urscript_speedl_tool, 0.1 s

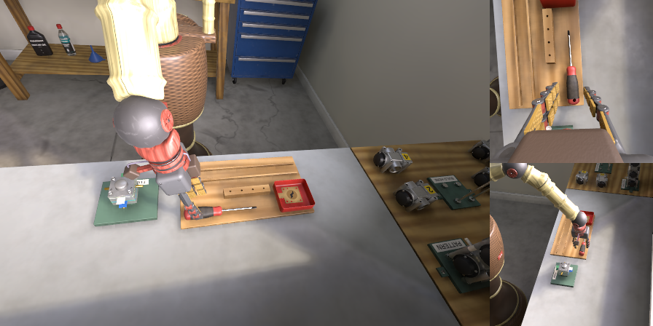R -54 521 282, 26 97 4, 17 -1 -98, 54. Camera 601, 10 77 63, 99 -13 0

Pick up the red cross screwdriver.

speedl(in_tool([0.000, 0.000, 0.000, 0.00, 0.00, 0.00]), a=5)
rq_move(151)
